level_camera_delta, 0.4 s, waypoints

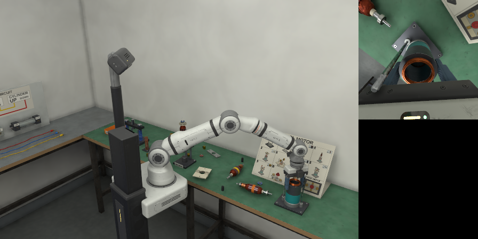R 576 978 1410, 0 100 0, 98 0 21, 74. Base. Camera 1899, -1 38 92, 100 3 0

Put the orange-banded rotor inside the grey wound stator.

R499499500500500500517 B500500500
